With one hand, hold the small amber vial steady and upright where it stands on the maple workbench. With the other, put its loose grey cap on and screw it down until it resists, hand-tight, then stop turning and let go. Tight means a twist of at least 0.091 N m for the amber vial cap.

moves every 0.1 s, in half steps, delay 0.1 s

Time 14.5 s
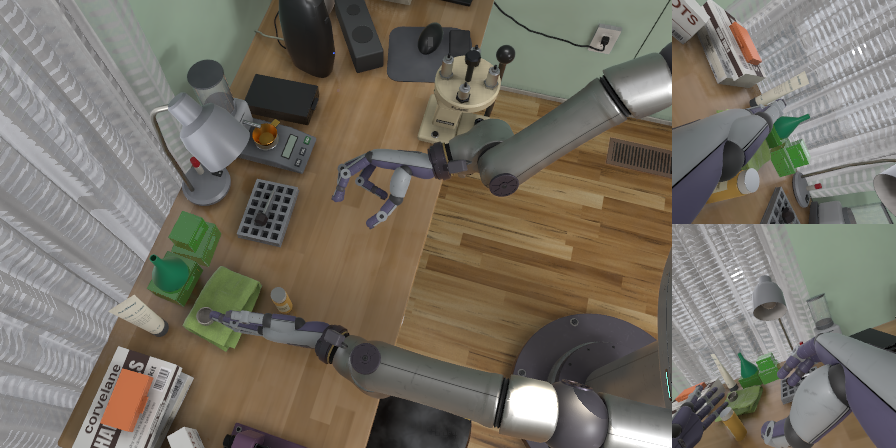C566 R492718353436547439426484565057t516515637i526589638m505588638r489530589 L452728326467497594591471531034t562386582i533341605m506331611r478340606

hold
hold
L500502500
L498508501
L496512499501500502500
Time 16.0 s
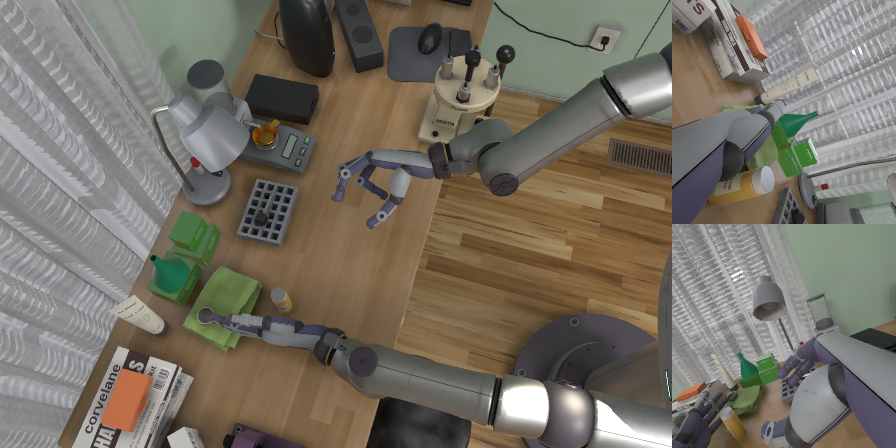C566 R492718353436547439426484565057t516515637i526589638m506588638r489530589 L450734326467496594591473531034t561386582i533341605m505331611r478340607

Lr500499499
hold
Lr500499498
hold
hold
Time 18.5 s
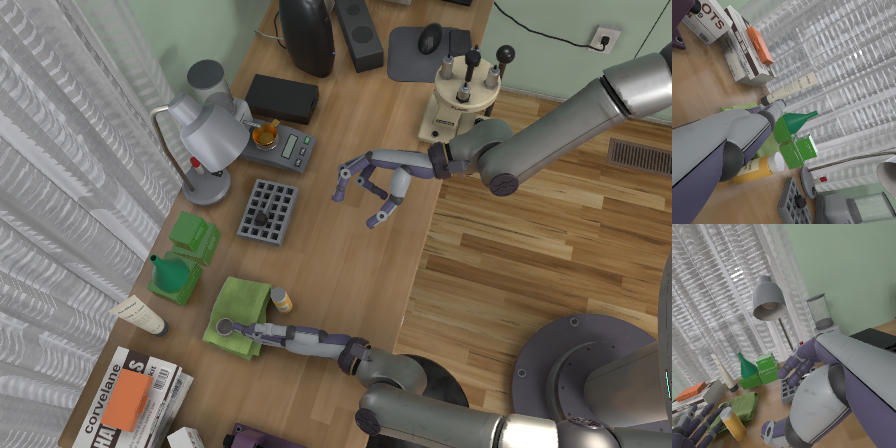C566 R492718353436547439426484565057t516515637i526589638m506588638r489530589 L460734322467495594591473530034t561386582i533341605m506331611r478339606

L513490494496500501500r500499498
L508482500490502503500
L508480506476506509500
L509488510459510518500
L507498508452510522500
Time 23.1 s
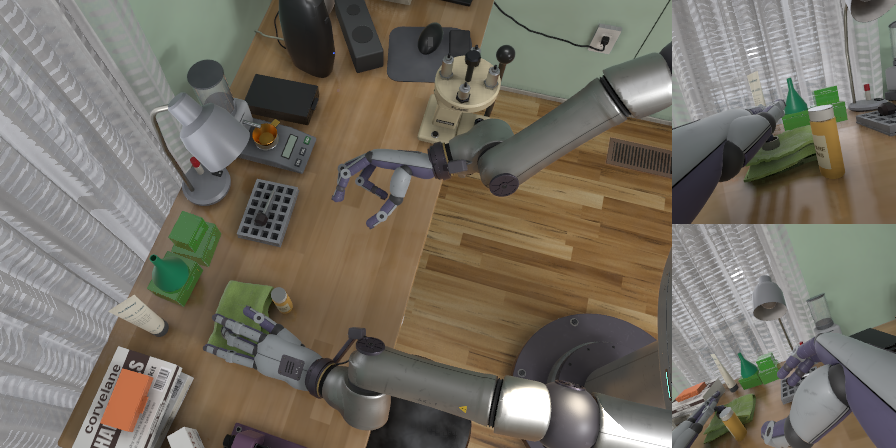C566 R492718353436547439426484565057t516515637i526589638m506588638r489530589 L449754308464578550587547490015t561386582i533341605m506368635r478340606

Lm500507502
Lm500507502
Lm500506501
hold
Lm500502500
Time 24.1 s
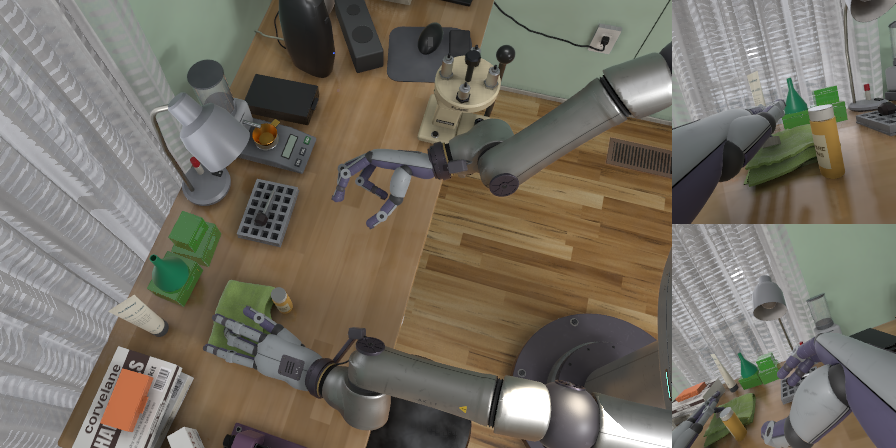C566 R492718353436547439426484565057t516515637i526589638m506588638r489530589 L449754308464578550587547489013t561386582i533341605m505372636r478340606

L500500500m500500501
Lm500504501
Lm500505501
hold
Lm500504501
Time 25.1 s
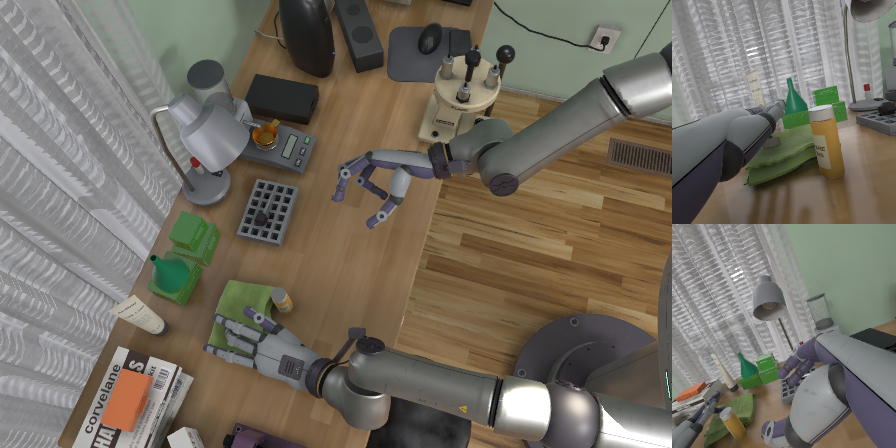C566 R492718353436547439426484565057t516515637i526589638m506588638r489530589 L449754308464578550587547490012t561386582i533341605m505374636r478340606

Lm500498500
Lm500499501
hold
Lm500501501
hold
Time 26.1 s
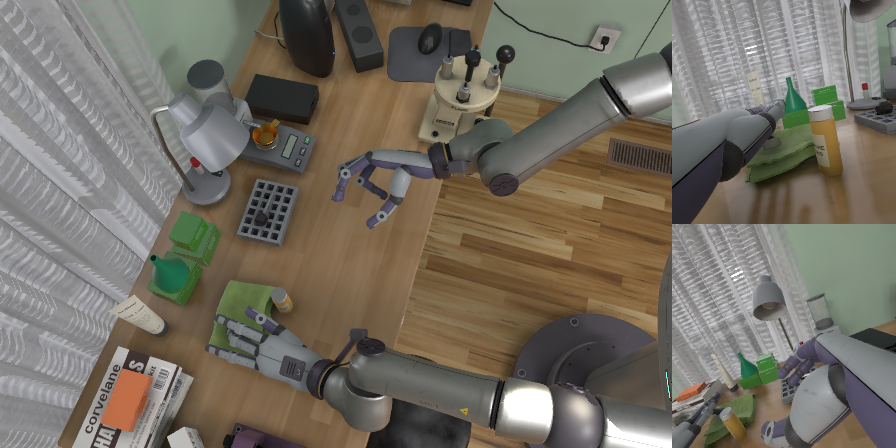C566 R492718353436547439426484565057t516515637i526589638m505588638r489530589 L450754308465579550588546489013t561386582i533341605m506372636r478340606

L517494495496502485500
L519492493496502487500m500503501
L519494493495502489500m500505502
L513496496495502491500m500508503
hold
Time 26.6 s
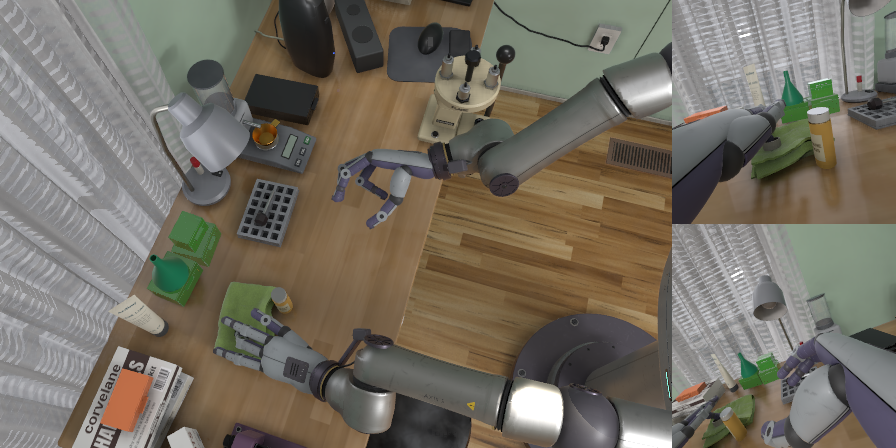C566 R492718353436547438426484565057t516515637i526589638m505588638r489530589 L455752306476585547593535485014t561386582i533341605m505371636r478340606

Lm500507502
hold
Lm500502500
Lm500498500
L502500499m500495499
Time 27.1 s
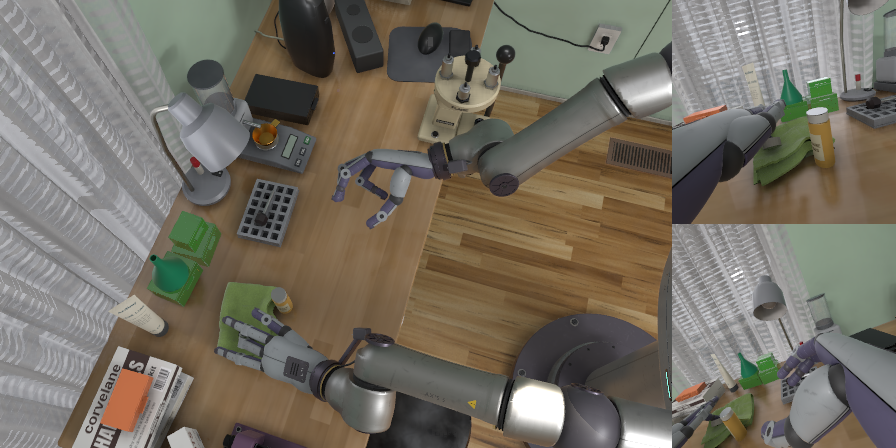C566 R492718353436547439426484565057t516515637i526589638m505588638r489530589 L455752306477585547593534485011t561386582i533341605m506376637r478340606

L504496499m500493498
L506490498499500496500m500493497
L510488497498500494500
L513488496498500492500m500499499
L517492495498500492500m500504501
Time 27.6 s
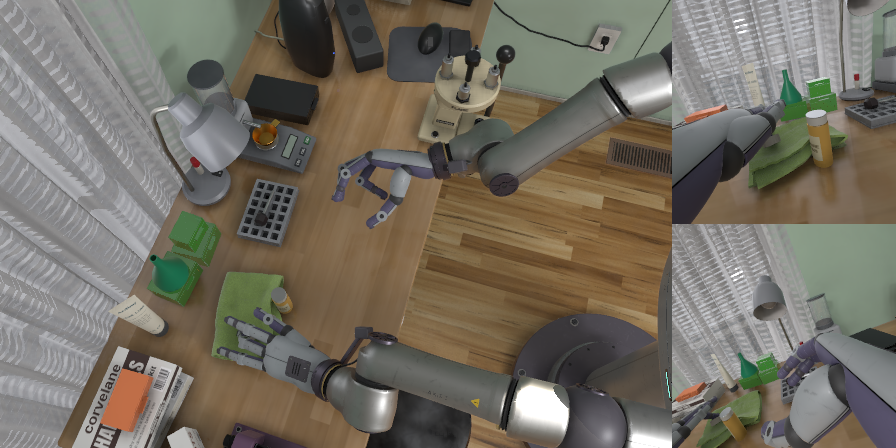C566 R492718353436547439426484565057t516515637i526589638m505588638r489530589 L457750305479586546594531484016t561386582i533341605m505367634r478340606

L519494494498500492500m500505502
L519492493495500491500m500505502
L519494494495500491500m500506503
L517496495497500490500
L513498496498500492500m500505502
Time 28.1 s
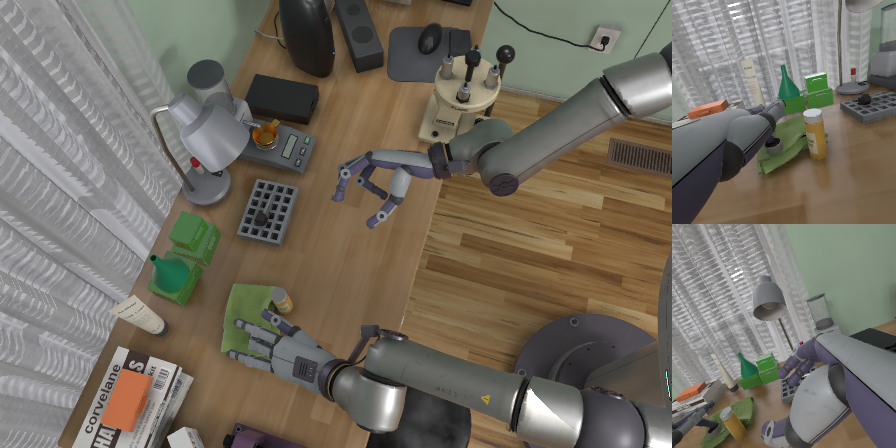C566 R492718353436547438426484565057t516515637i526589638m506588638r489530589 L462748304486589544596523484013t561386582i533341605m505372636r478340606

hold
Lm500503501
Lm500501500
Lm500499499
Lm500498498
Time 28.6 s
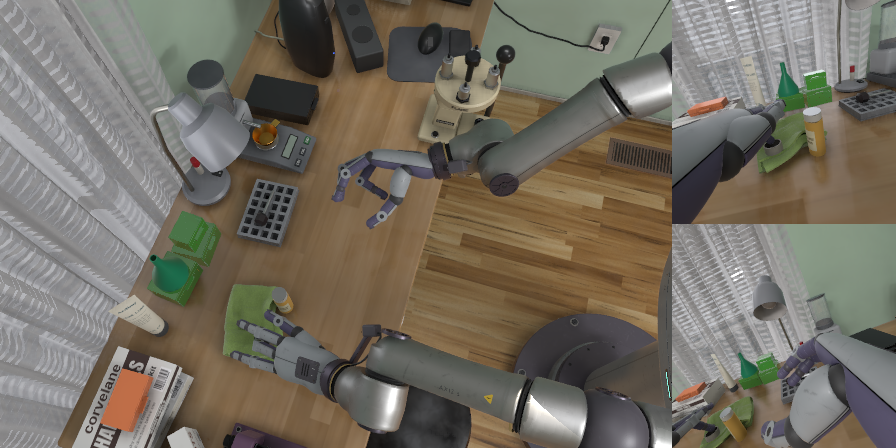C566 R492718353436547439426484565057t516515637i526589638m505588638r489530589 L464748303488590543596521483012t561386582i533341605m505374637r478340606

Lm500497498
hold
hold
Lm500502501
Lm500503503
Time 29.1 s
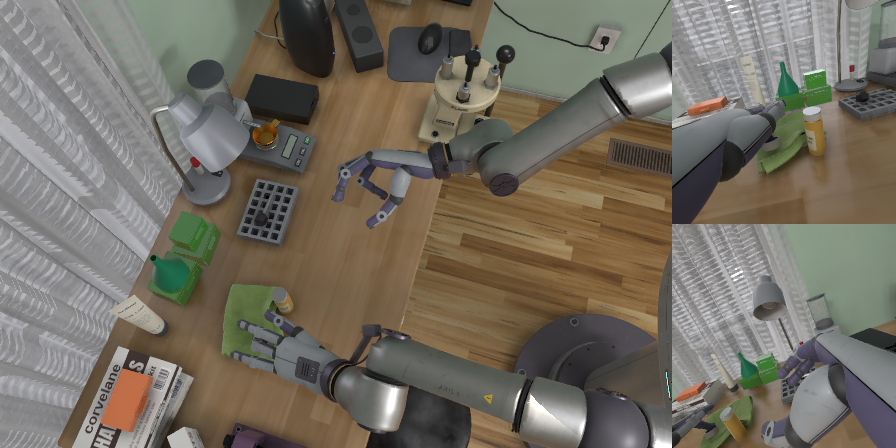C566 R492718353436547439426484565057t516515637i526589638m506588638r489530589 L464748303488590543596520483014t561386582i533341605m505370635r478340606

hold
L502494501499500498500m500503503
L506490500498500494500m500504501
L510488499498500494500m500503500
L512490499496500495500m500499498
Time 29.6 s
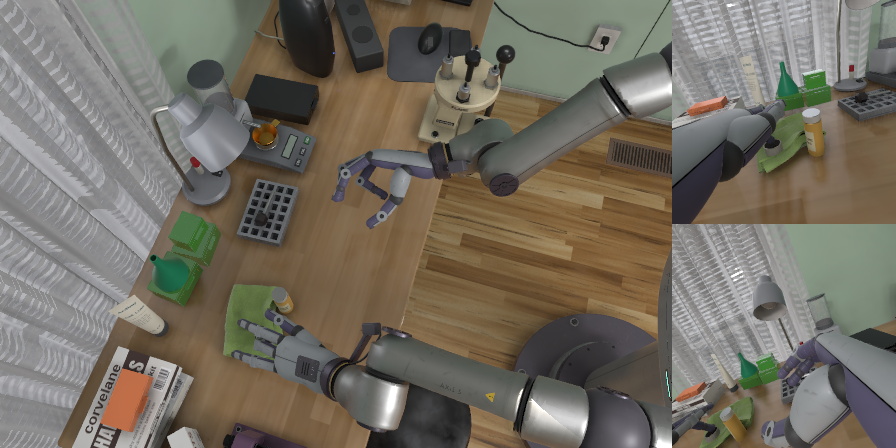C566 R492718353436547439426484565057t516515637i526589638m505588638r489530589 L465747303490590542597518483012t561386582i533341605m505373638r478340606

L512492499496500493500m500497497
L512496499498500492500
Lm500497498
Lm500499500
L500500500m500501501
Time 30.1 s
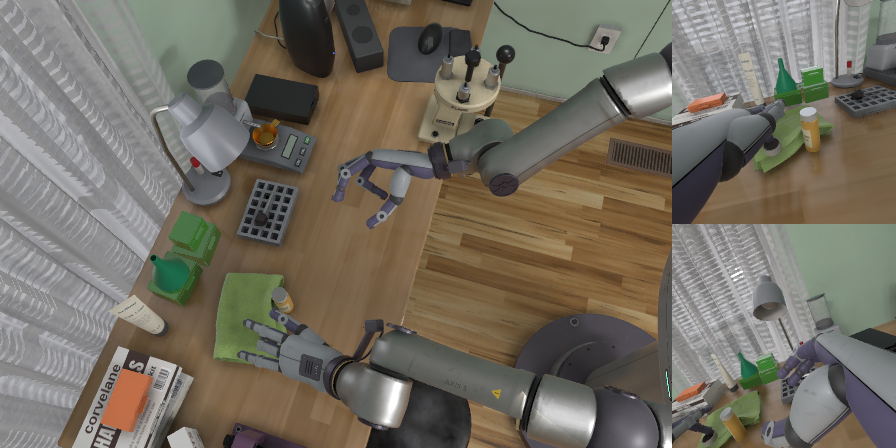C566 R492718353436547439426484565057t516515637i526589638m505588638r489530589 L467746303494591541598513483014t561386582i533341605m506370634r478340606

Lm500502502
hold
hold
hold
L500498500
hold
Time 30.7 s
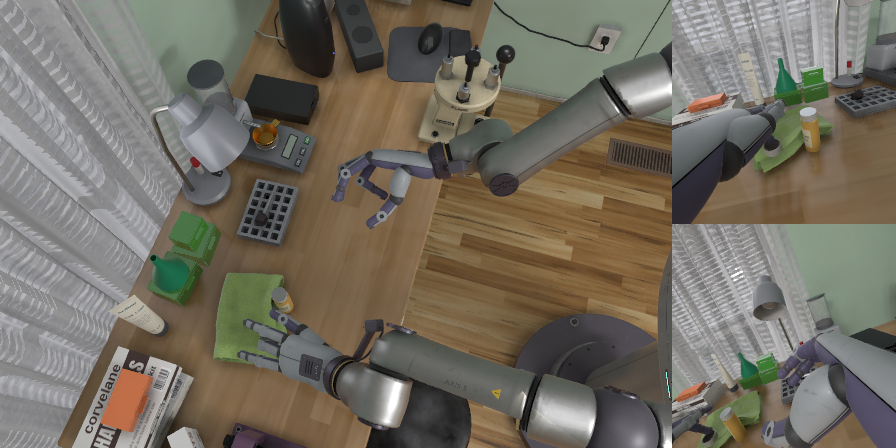C566 R492718353436547439426484565057t516515637i526589638m506588638r489530589 L467745303494591541598513483013t561386582i533341605m505372636r478340606

hold
hold
L504506499
L510512497
L512514497
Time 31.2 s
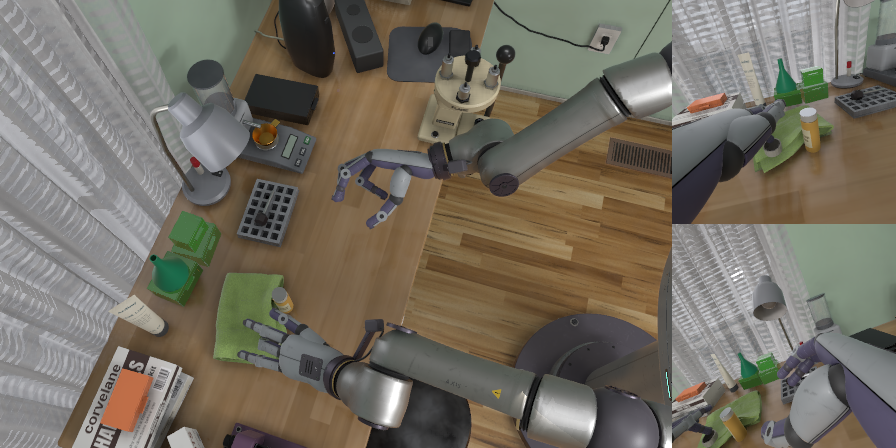C566 R492718353436547439426484565057t516515637i526589638m505588638r489530589 L468746303494591541598514483013t561386582i533341605m506372636r478340606

L510510497499500498500m500502500
L513508496m500504501
L517508495499500496500m500507502
L521508494498500494500m500509503
L523512493498500494500m500507502
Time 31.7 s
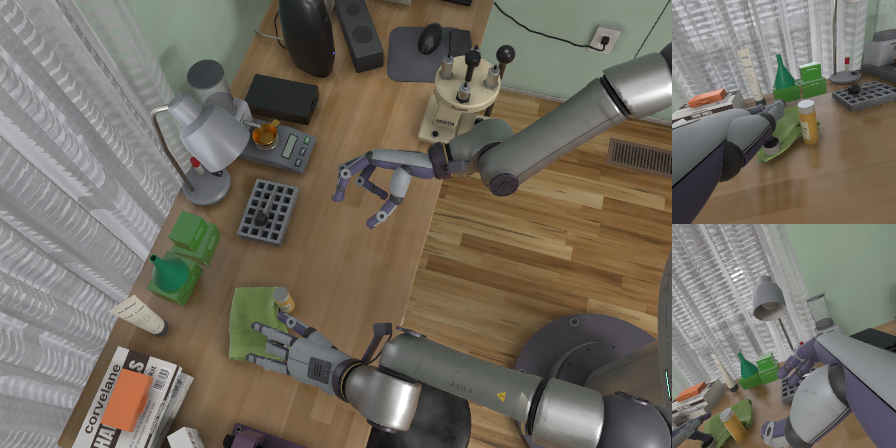C566 R492718353436547438426484565057t516515637i526589638m506588638r489530589 L471748302495591540598513483014t561386582i533341605m505369635r478340606

L523514493498500494500
L523512493498500492500
L525514493
L527514492498500492500
L529512492497500490500
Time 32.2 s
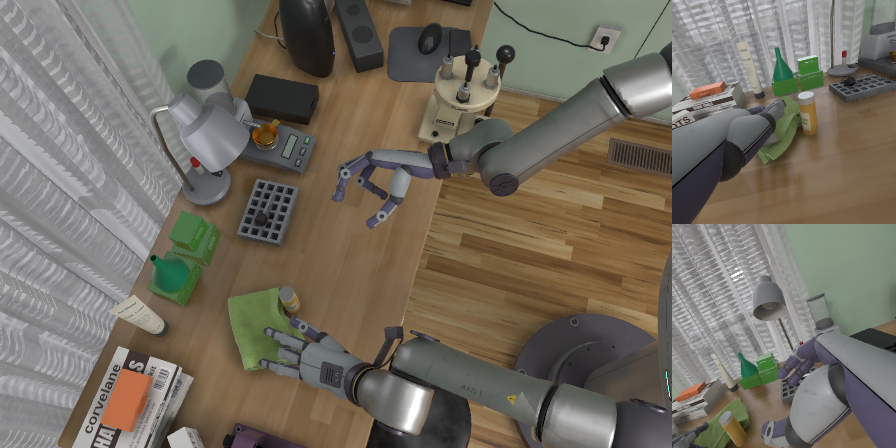C566 R492718353436547438426484565057t516515637i526589638m506588638r489530589 L476749300498592539598510483014t561386582i533341605m506369635r478340606

L529510494497502488500m500505502
L531508493497502488500
L532506495497500488500
L529512494496500487500m500508503
L524512495m500509503
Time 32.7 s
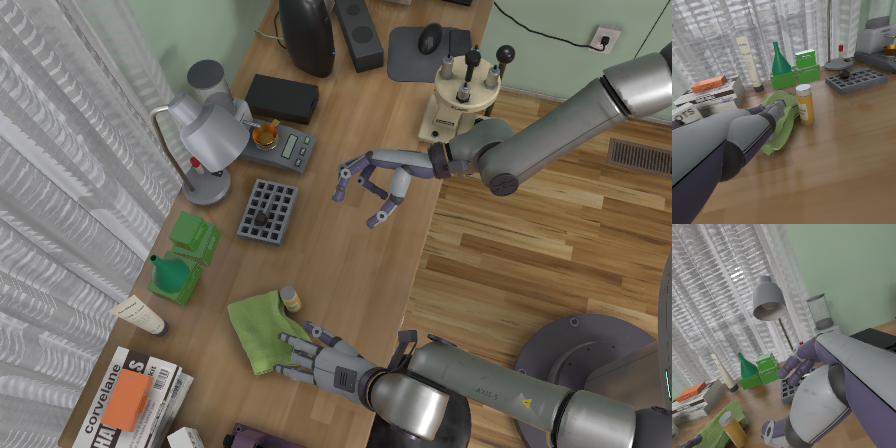C566 R492718353436547439426484565057t516515637i526589638m505588638r489530589 L483749297501593537598505483017t561386582i533341605m505364633r478340606

L516512497497500490500m500508503
Lm500506503
hold
Lm500504502
hold
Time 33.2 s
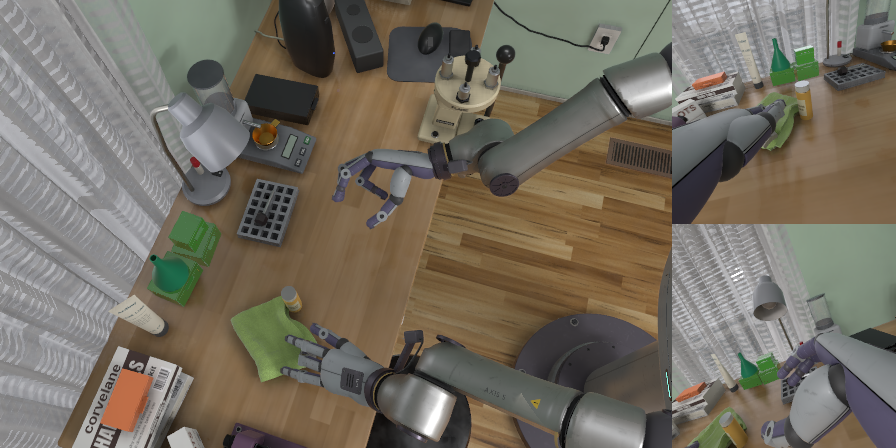C566 R492718352436547438426484565057t516515637i526589638m505588638r489530589 L486749296503593536598503483016t561386582i533341605m506367633r478340606

Lm500504502
hold
hold
L504508501
L504504501m500504502
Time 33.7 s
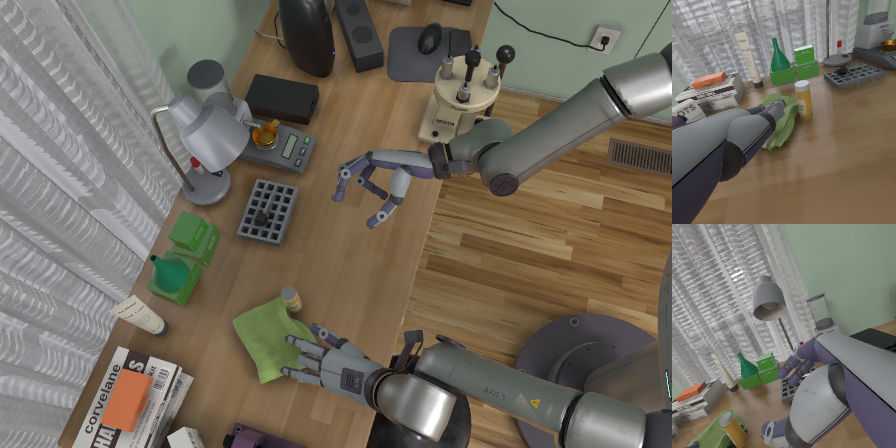C566 R492718352436547439426484565057t516515637i526589638m505588638r489530589 L486749296504593536598503483016t561386582i533341605m506366633r478340606

L505500503
L502496501
L502492501
L503490503
L503488503m500503501
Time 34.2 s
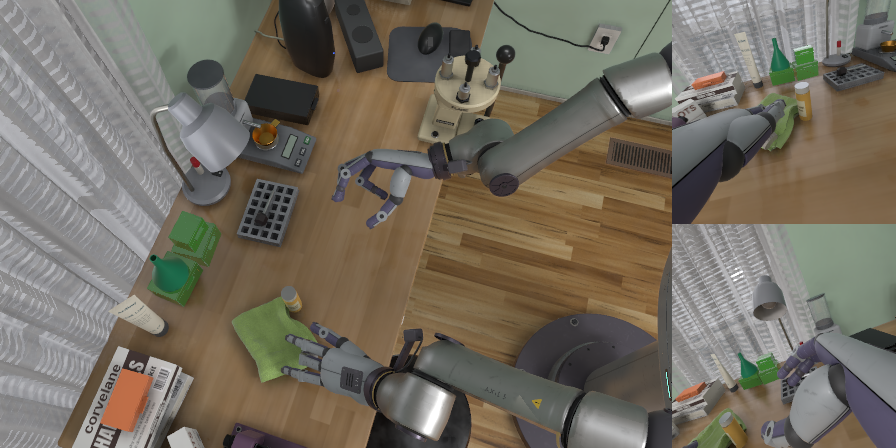C566 R492718353436547439426484565057t516515637i526589638m506588638r489530589 L486747296505593536598501483015t561386582i533341605m506367634r478340606

L503486503m500503501
L503486503
L502486501
L502490499
hold
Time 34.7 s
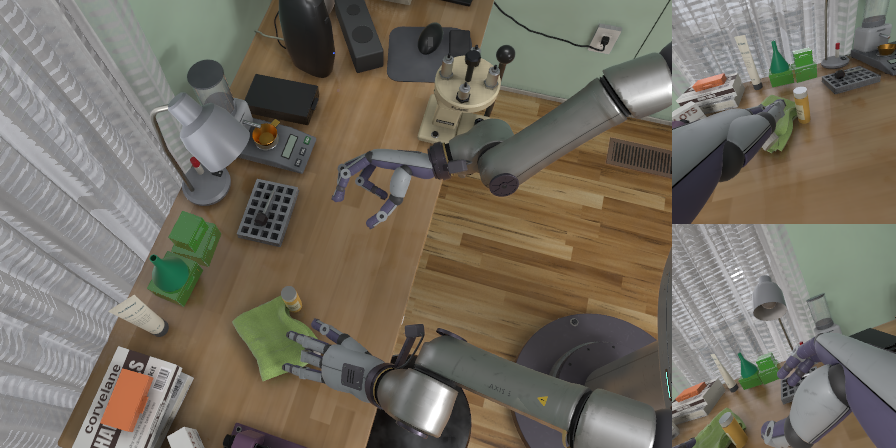C566 R492718353436547439426484565057t516515637i526589638m505588638r489530589 L487744297506593536598500483014t561386582i533341605m505370635r478340606

hold
hold
hold
hold
hold
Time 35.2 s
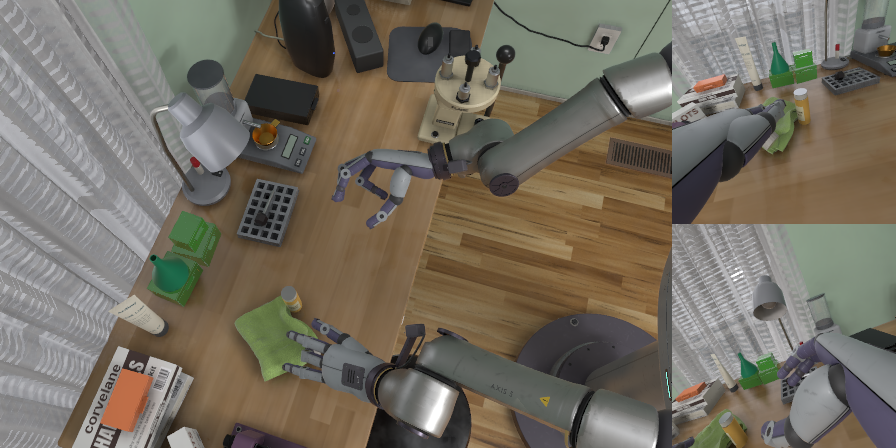C566 R492718353436547439426484565057t516515637i526589638m506588638r489530589 L487743297506593536598500483014t561386582i533341605m506370635r478340606

hold
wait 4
L503498503
L506498505499500498500
L508500506
L512502505499500498500
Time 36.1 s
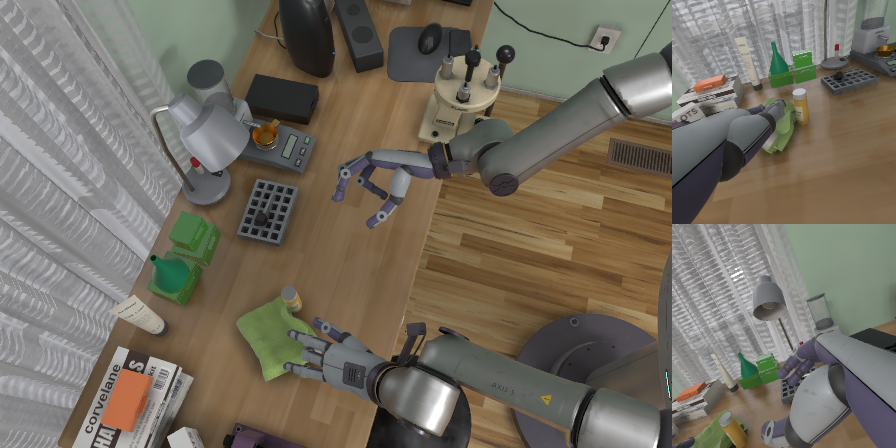C566 R492718353436547439426484565057t516515637i526589638m506588638r489530589 L488743298507593536598499483014t561386582i533341605m506371635r478340606

L514502506499500496500
L517504508498500494500
L517504510
L517504510499500496500
L515506508498500494500
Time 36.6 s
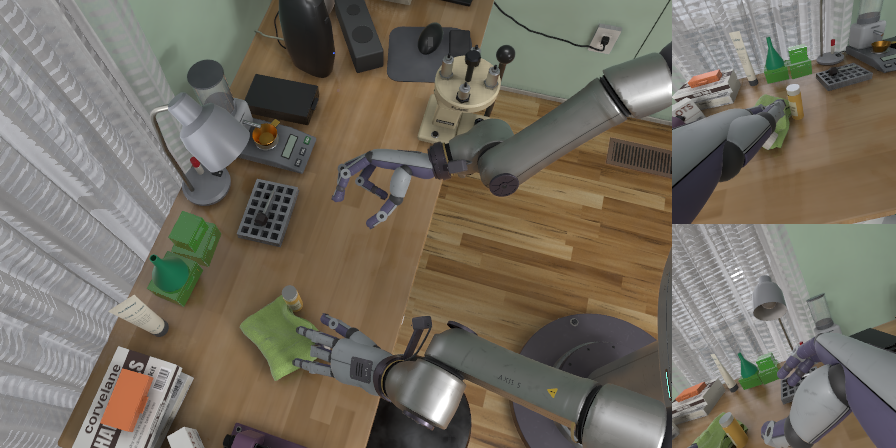C566 R492718353436547439426484565057t516515637i526589638m505588638r489530589 L492744299510593535598496483014t561386582i533341605m506371635r478340606

L512506507
L509504504
L504502501499500498500
L500500500
hold
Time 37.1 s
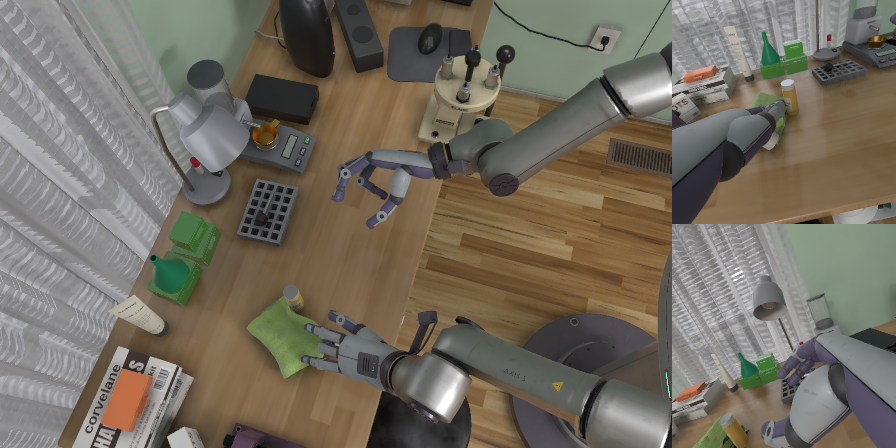C566 R492718353436547439426484565057t516515637i526589638m505588638r489530589 L495745301512593534598493483014t561386582i533341605m505370635r478340606

Lm500502501
hold
hold
Lm500501500
hold
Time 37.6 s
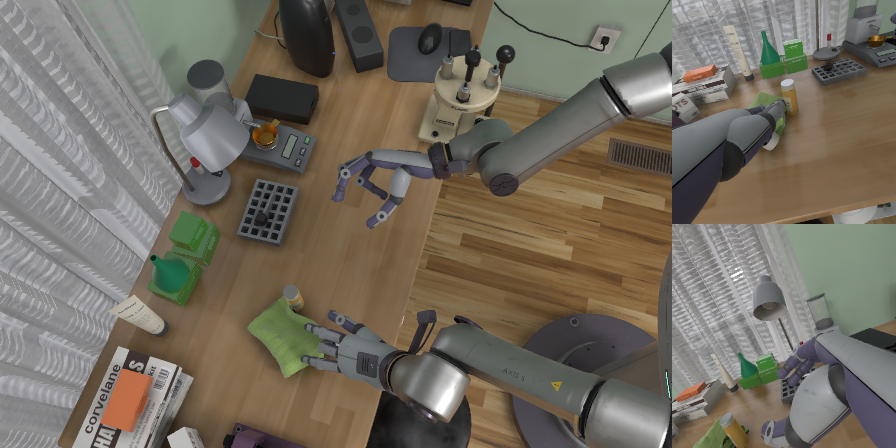C566 R492718353436547439426484565057t516515637i526589638m506588638r489530589 L495745301513593534598493483013t561386582i533341605m505372636r478340606

hold
hold
hold
L499496498
L497492497
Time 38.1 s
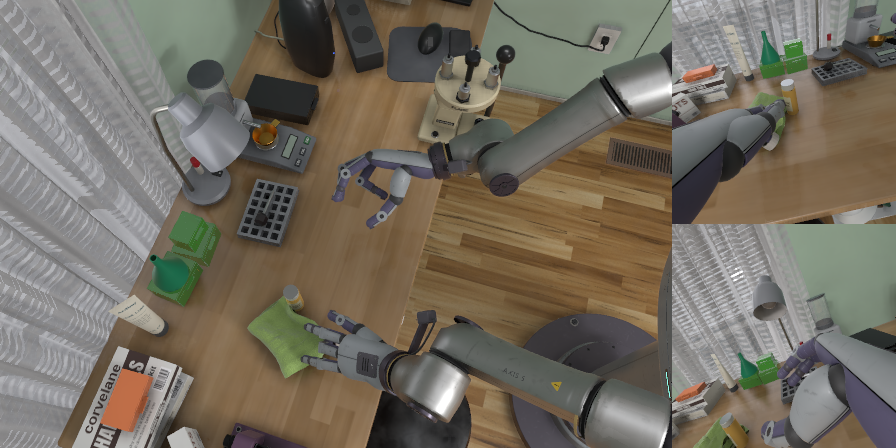C566 R492718353436547439426484565057t516515637i526589638m505588638r489530589 L495745301513593534598493483013t561386582i533341605m506372635r478340606

L496488495
L494484493
L493478490501500502500
L493478490501500504500
L493472492502500506500
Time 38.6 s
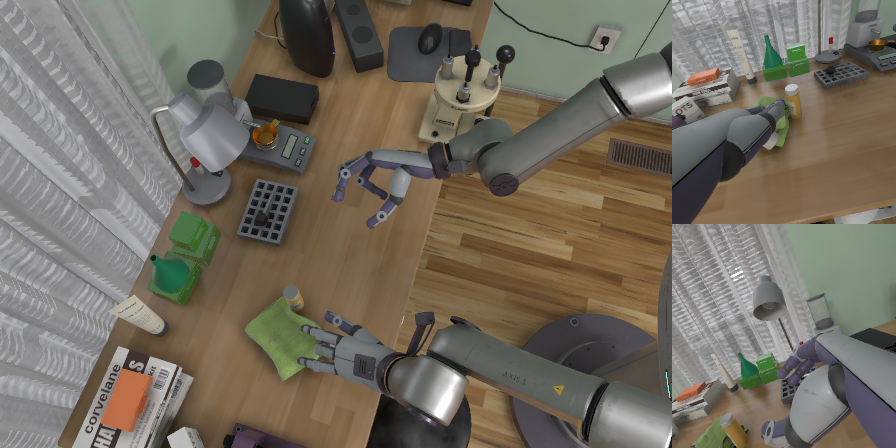C566 R492718353436547439426484565057t516515637i526589638m506588638r489530589 L494741299512593534598493483013t561386582i533341605m505372635r478340606

L496468495
L499468498501500504500
L500476500
L500488500
hold
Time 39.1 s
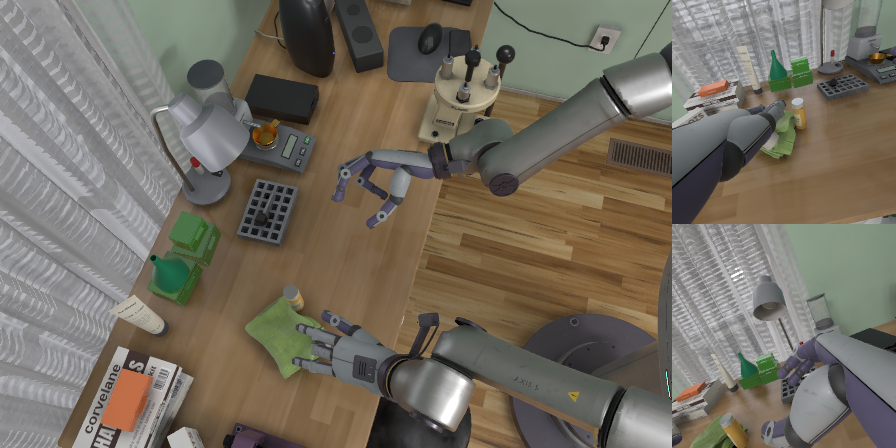C566 R492718353436547439426484565057t516515637i526589638m506588638r489530589 L493734298509593535598497483013t561386582i533341605m505372635r478340606

hold
hold
R501504487498500501500t500503500i500498500m500499500r500500499 L500498500503498497500
R499510473497498503500t500507499i500496499m500497499r500499496 L498496499508496493500
R497518455495498504500t500502500i500499500m500499500r500500499 L495494497513494486500
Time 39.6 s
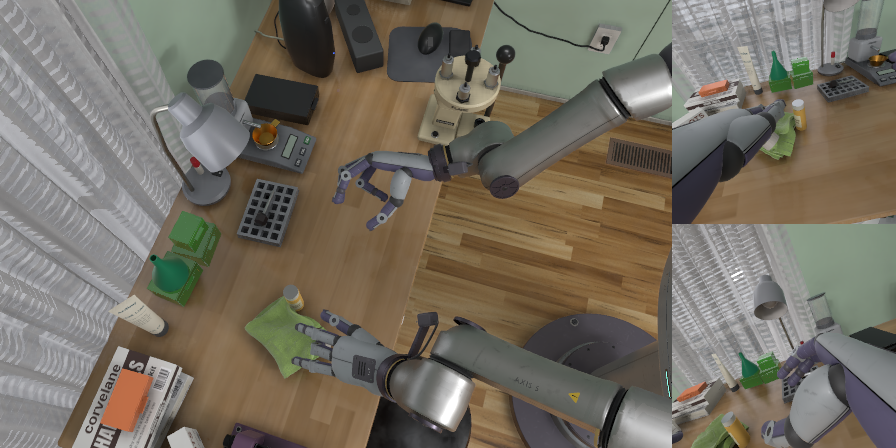C566 R492718351436546438426485565056t516516637i526588638m506588638r489530588 L493733298510592537599496484013t561386582i533341605m505372635r478340606

R497524440492496507500t500499500r500500501 L496492499517490480500
R497530426486494510500 L496490499521488477500
R494534423484494511500 L493488498524486476500
R491534417483494513500 L491490496524486476500
R489536418481492514500t500499500 L490490495526486474500
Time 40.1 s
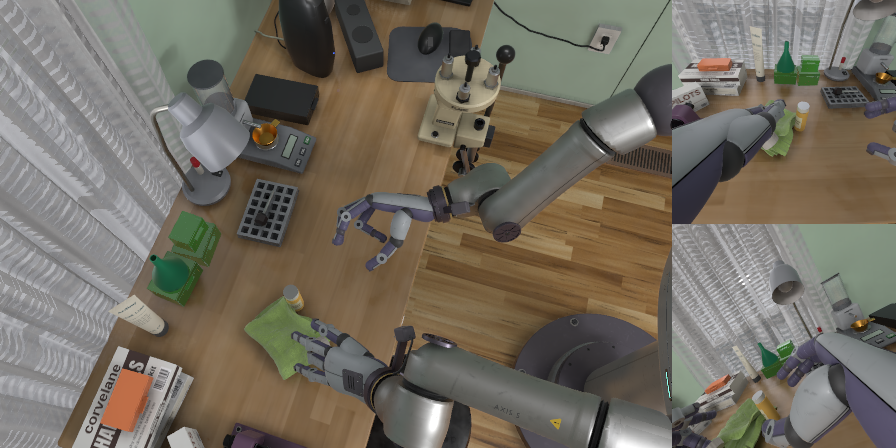C566 R491725333436534431424485563054t516517637i526587638m505587638r489530588 L492730298522581554597479492013t561386582i533341605m506372635r478340606

R486536421483492513500 L490492495526486474500
R482536424484494511500 L490490493524486474500
R481532435488496510500 L492492494522486477500
R479528448490496507500 L492494494519488480500
R481520464493498504500 L494496493515492485500
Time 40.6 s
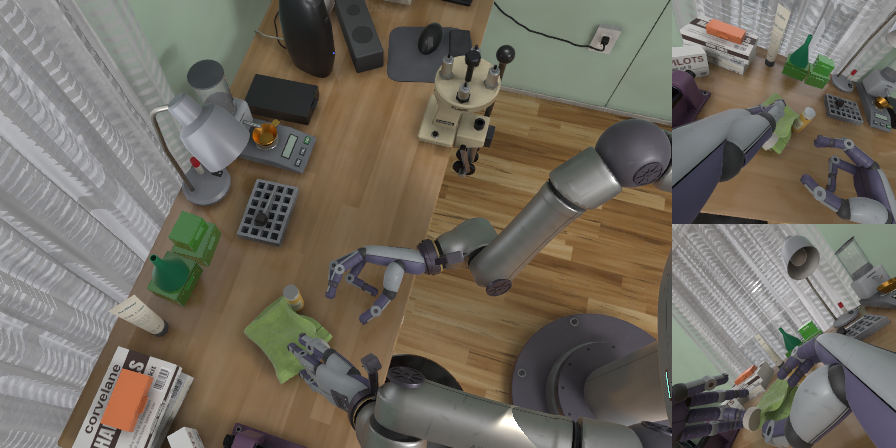C566 R486733313438517424422486561055t516516637i526587638m506587638r489530588 L490727297530561574591458497013t561386582i533341605m506372635r478340606

R486514475497498503500 L494498495509494489500
R492506488 L498498499505496494500
hold
hold
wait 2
R499498498505498503500 L499500498504500499500
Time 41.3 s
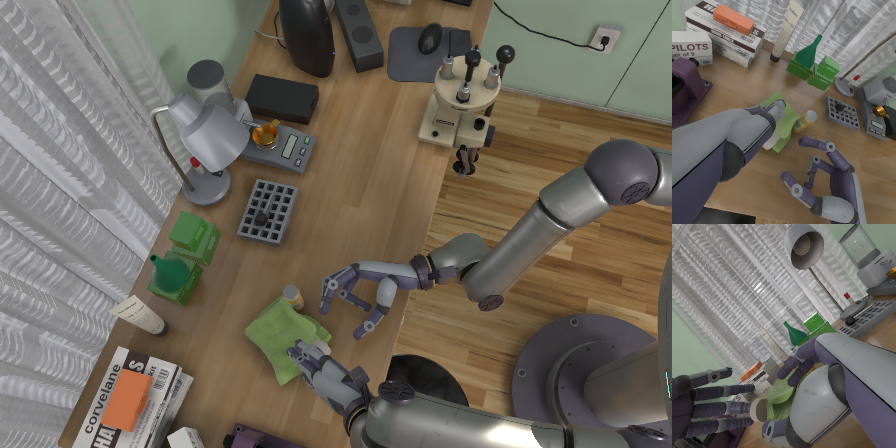C566 R484736308438514423421486560055t516516637i526587638m506587638r489530588 L489726297531554578588453498013t561386582i533341605m505372635r478340606

R499494496510494507500 L499498496505498496500
R499492496516492512500 L498496494508498493500
R499492496519490515500 L500494494512496492500
R496492495521488517500 L500496492514494492500
R498492494524486518500 L500494492514494492500
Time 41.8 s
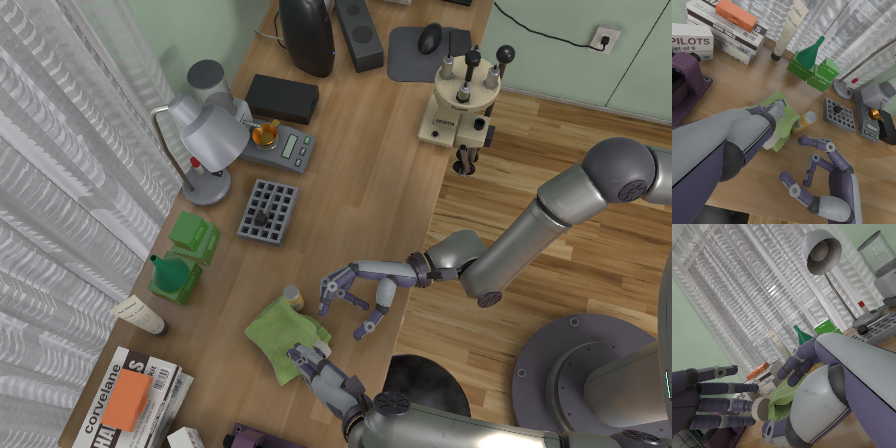C566 R484734307441518421420473553055t516516637i526587638m505587638r489530588 L489726296532548582586449496013t561386582i533341605m505372635r478340606

R498492494524486518500 L497494490514496490500
R499492496524488518500 L499494490516496489500
R497492497521488517500 L499496490516494489500
R498492494521488517500 L499496490514494490500
R498492494521488517500 L500496492514494492500
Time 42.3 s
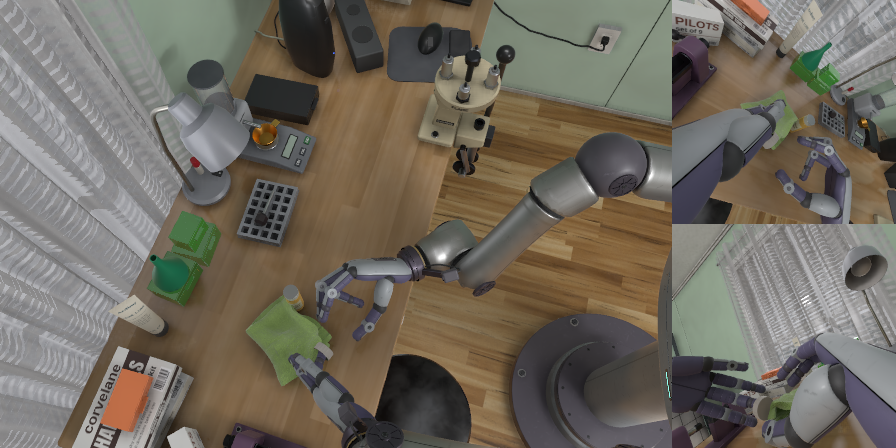C566 R483733305447527419421450535055t516516637i526587638m505587638r489530588 L488724294531533589581442493013t561386582i533341605m506372635r478340606

R498492494522488519500 L499496490514494492500
R498492494523488516500 L499496490514496492500
R498492494523488516500 L500496492514496492500
R498490494518490513500 L500498492510496493500
R499494496513492511500 L499498496507498494500
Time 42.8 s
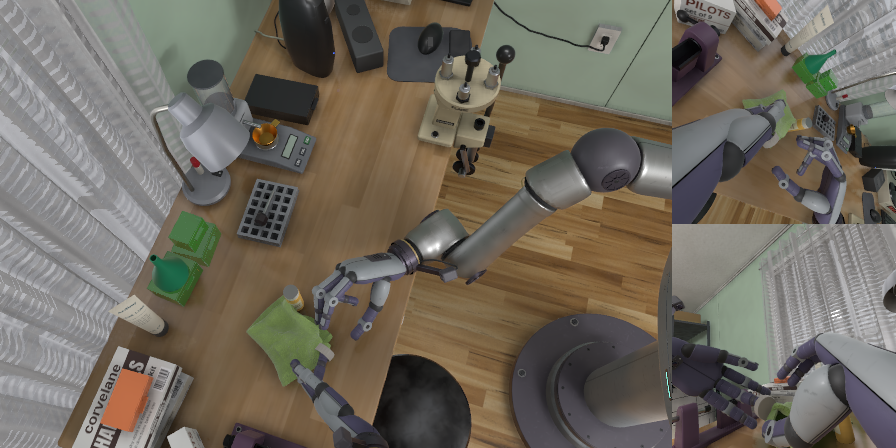C566 R483731304451536421428432514055t516516637i526587638m505587638r489530588 L488722291529519594577437489013t561386582i533341605m506372635r478340606

hold
L500500500
hold
R500500500
Rt500503500i500497500m500497500
R501502496499504502500m500498500
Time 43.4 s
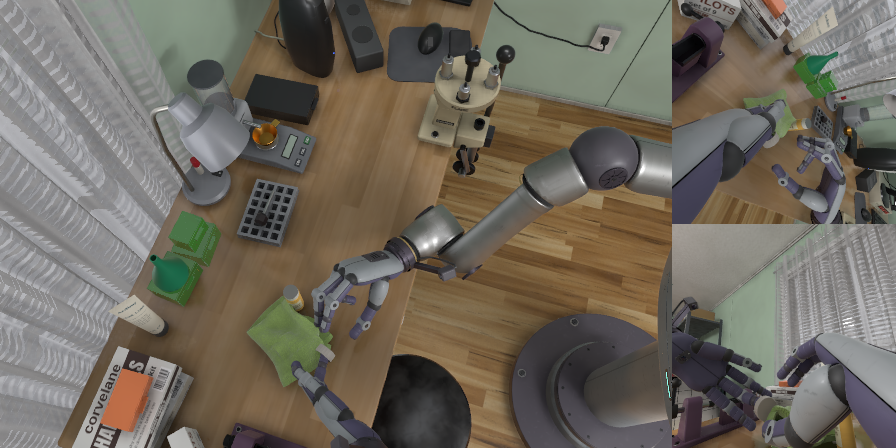C566 R483730303452539421430428507055t516516637i526587638m506587638r489530588 L488721291528515595575435488013t561386582i533341605m506372635r478340606

R500506492499510504500t501514498i499493499m500493499r500500497
R501510487498516509500t500501500i500498500m500499500r500501500
R501510487497520511500t501510499i499493499m500494499r500500498
R500512485497522511500t500496501i500501500m500500501r500500502
R498510486499522511500r500500501
